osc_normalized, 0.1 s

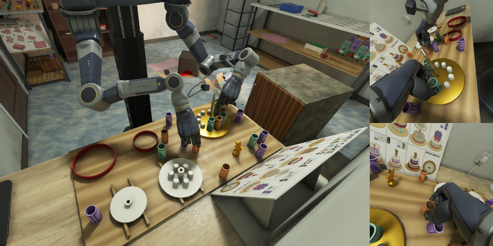R 588 18 77, 12 23 -96, 94 -34 3, 19, tips 15 23 124, 16 70 125, 6 44 73, -10 40 65, -21 39 59. L 464 225 101, -19 -19 -96, -59 81 -4, 12, tips 15 -27 124, 16 -64 125, 6 -45 63, -10 -43 56, -22 -42 51. Base. Camera 946 -282 607, -60 40 -69, 52 85 5

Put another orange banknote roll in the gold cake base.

[-0.001, 0.000, -0.008, 0.000, 0.000, 0.000, 0.70, 0.000, -0.006, 0.005, 0.000, 0.000, 0.000, 0.000, -0.001, 0.011, 0.000, 0.000, 0.006, 0.001, 0.000, 0.006, 0.000, -0.002, -0.019, 0.000, 0.000, 0.000, 1.00, -0.003, 0.038, 0.009, -0.003, -0.035, 0.009, 0.000, 0.000, 0.000, 0.000, 0.000, 0.000, 0.000, 0.000, 0.000, 0.000, 0.000, 0.000]
